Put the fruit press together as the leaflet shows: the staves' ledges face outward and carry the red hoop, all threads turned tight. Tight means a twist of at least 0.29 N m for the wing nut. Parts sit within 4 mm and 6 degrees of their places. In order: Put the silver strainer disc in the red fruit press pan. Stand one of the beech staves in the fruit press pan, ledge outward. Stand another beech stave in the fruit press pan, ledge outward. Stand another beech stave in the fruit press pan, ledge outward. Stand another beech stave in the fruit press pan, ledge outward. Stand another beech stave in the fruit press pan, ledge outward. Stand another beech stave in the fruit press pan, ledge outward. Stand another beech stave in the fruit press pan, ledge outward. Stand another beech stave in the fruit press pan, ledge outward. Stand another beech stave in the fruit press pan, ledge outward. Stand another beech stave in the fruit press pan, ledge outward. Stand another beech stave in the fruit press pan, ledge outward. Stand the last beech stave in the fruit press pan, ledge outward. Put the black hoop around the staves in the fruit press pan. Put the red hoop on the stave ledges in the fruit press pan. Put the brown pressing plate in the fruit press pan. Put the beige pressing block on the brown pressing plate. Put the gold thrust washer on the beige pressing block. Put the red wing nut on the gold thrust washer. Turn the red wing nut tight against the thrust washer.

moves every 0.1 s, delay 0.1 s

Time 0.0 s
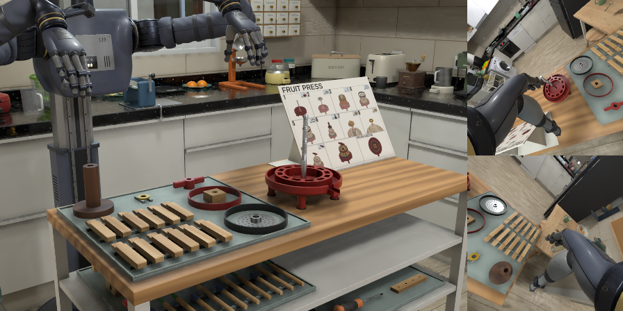C516 R410544547500600500563500423096t515488623i521606624m504606625r487607622l472604602e324535568 L505535622500600500436500577096t515512623i521394624m504394625r487393622l472396602e508510717

hold
B499500503
B497500513
B494500526
R501499502 L501499503 B491500538
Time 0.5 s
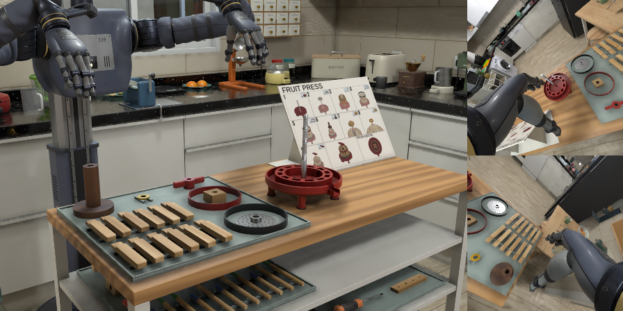C516 R413544548500600500565500424096t515488623i521606624m504606625r487607622l472604602e325535567 L506535626500600500435500576096t515512623i521394624m504394625r487393622l472396602e507510719

B489500549
R501499503 B487499558
R501499502 L500500502 B484499566
B483499571
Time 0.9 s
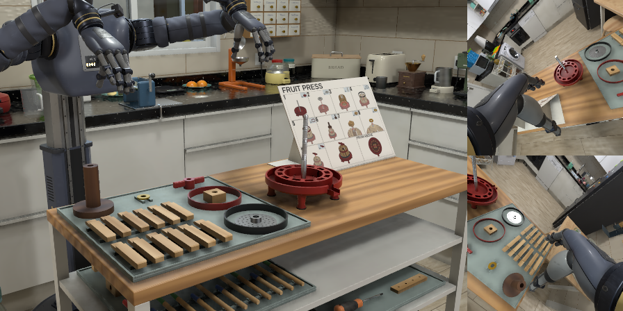C516 R433544561500600500576500435096t515488623i521606624m504606625r487607622l472604602e341535566 L512535652500600500423500564096t515512623i521394624m504394625r487393622l472396602e499510742

R499499501 B482499575
L499499501 B482499576
B482499576
R500500500 B483499573
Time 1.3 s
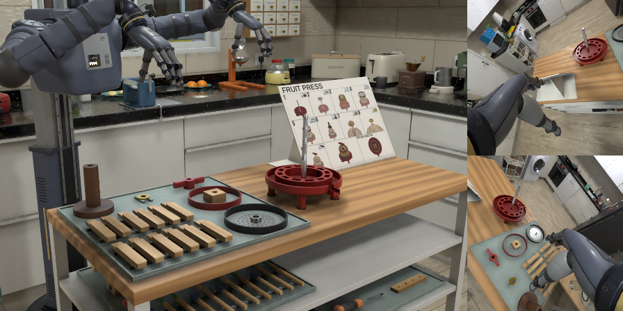C516 R456544584500600500589500454096t515488623i521606624m504606625r487607622l472604602e366535568 L513535691500600500411500546096t515512623i521394624m504394625r487393622l472396602e481510775

B484499568
B486499561
R499500498 B488499552
B490499542
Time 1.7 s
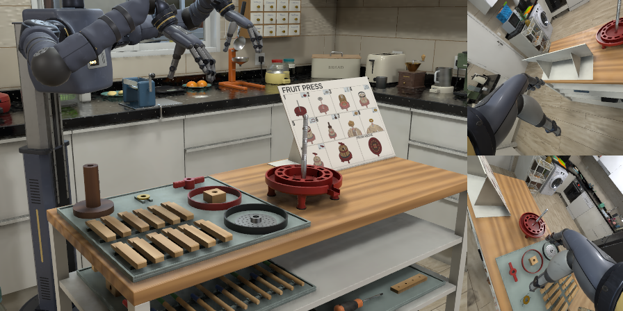C516 R473544608500600500596500473096t515488623i521606624m504606625r487607622l472604602e388535574 L507535724500600500404500527096t515512623i521394624m504394625r487393622l472396602e457510801

L500500498 B492500530
R499501498 B495500518
R499501497 L501500496 B500500505
B509500491
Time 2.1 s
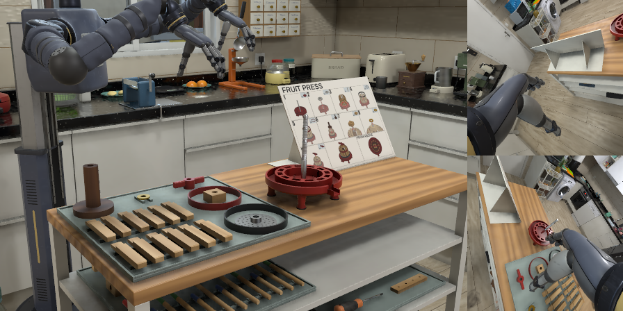C516 R477544618500600500598500481096t515488623i521606624m504606625r487607622l472604602e398535579 L502535737500600500402500519096t515512623i521394624m504394625r487393622l472396602e444510811

L502501498 B521499477
L504502498 B533499465
R505503497 B543498456
L505503497 B552497447
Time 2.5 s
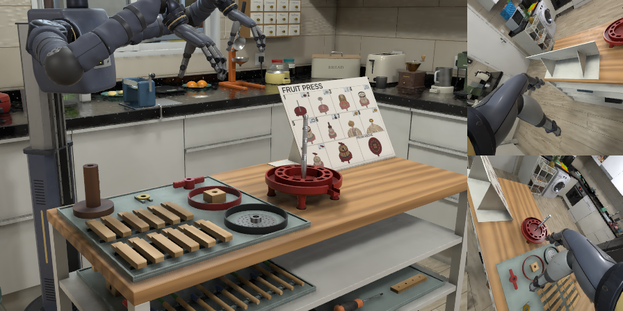C516 R479544606500600500596500473096t515488623i521606624m504606625r487607622l472604602e397535574 L513534722500600500404500527096t515512623i521394624m504394625r487393622l472396602e458510803

R501501497 L502501497 B558497440
B561496438
L499499498 B561496437
B558497441
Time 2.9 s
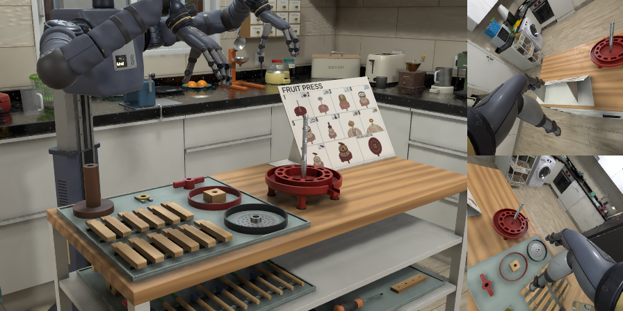C516 R483544576500600500590500456096t515488623i521606624m504606625r487607622l472604602e396535562 L538535684500600500410500544096t515512623i521394624m504394625r487393622l472396602e497510776

B553497448
B545498454
B534498465
R497498503 L497498503 B522499477
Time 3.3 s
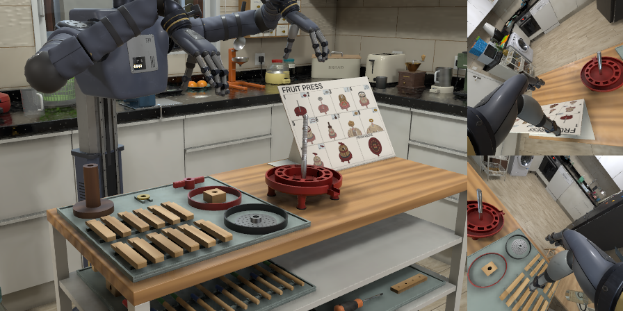C516 R482545551500600500582500442096t515488623i521606624m504606625r487607622l472604602e393535550 L554535649500600500418499557096t515512623i521394624m504394625r487393622l472396602e529510744

R497497504 B510499491
R498497505 L497498506
hold
hold
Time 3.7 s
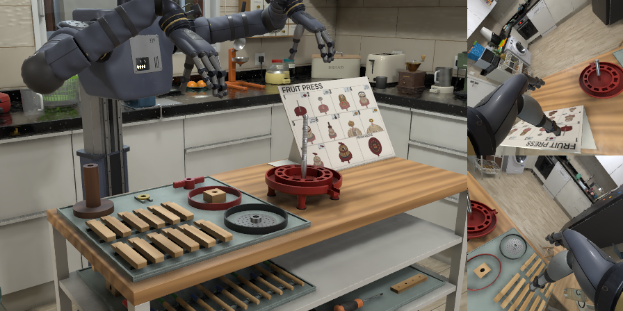C516 R482544548500600500580500440096t515488623i521606624m504606625r487607622l472604602e393535547 L555535644500600500420500559096t515512623i521394624m504394625r487393622l472396602e535510736

hold
hold
Rm500499500 B500500500
Ri498500500m500488501r500494501l500499500
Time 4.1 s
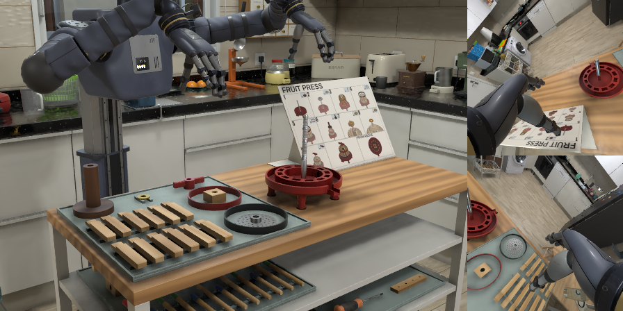C516 R482544547500600500580500440096t515488623i521606624m504606625r487607622l472604602e393535547 L555535643500600500420500560096t515512623i521394624m504394625r487393622l472396602e535510736

Ri496500500m500457488r500467498l502482507
Ri495500500m502442464r502438474l505451500
Rm502455454r502444453l507437475
Ri498500500m502479464r503468451l505454452
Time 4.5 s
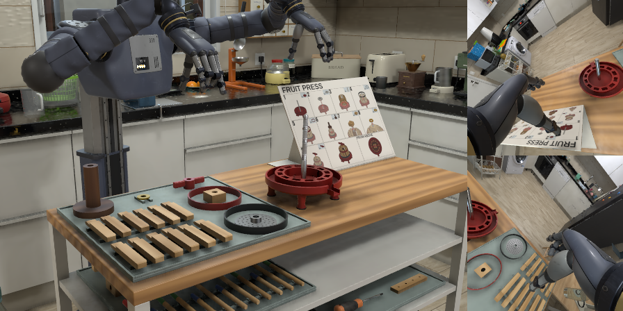C516 R482544548500600500580500440077t515488623i517605624m504554603r487557610l474570608e393535547 L555535644500600500420500559096t515512623i521394624m504394625r487393622l472396602e535510736

Rm501495484r502492471l503482460
Rm500498493r500499490l501500479
Rm500500496l501500496
Rm500500497r500500498l501500498
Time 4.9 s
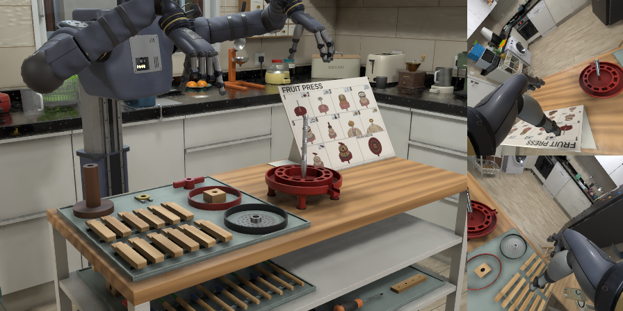C516 R482544548500600500580500440072t515488623i516605624m506544576r490540570l479538562e393535547 L555535644500600500420500559096t515512623i521394624m504394625r487393622l472396602e535510736

Rr500500498l500500499 Li501500500r500507501l500501500
Rr500500498 Li502500500m501500500r500533498l502518507
Rr500500498l500501499 Lm502500500r502562474l505549500
Li502500500r502556453l507563475
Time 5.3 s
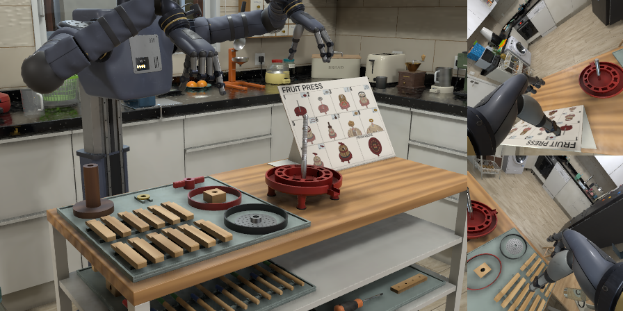C516 R482544548500600500580500440072t515488623i516605624m506544575r490540568l479538561e393535547 L555535644500600500420500559096t515512623i522395624m504394625r487414622l473406607e535510736

Lr503532451l505546452
Rr500501499 Ll503518460
Lr500501490l500500480
Ll501500496
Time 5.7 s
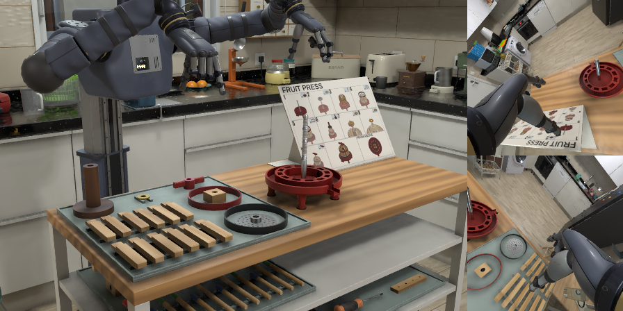C516 R482544548500600500580500440072t515488623i516605624m506544575r490540566l479539560e393535547 L555535644500600500420500559096t515512623i524395624m506394625r490460570l478462564e535510736

Lr500500498l501500498
R501500502501500500500 Ll501500498
R502501504503500499500 Lr500500498l500499498
R503503506505499498500 Lr500500498
R505504509508499498500e499501500
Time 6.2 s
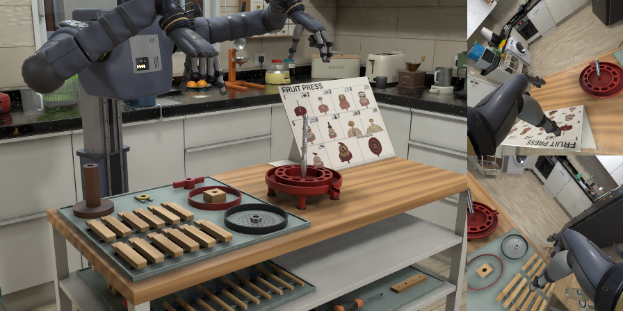C516 R482544549501600502580501440072t515488623i516605624m506544575r490540566l479539560e393535547 L555535644500600500420500559096t515512623i524395624m506394625r490460568l479462560e535510736

R506504512510499497500e499499500 Lr500499499
R508504515513500496500e498501500
R509504518516500495500e497501500
R510503521518500495500e497502500
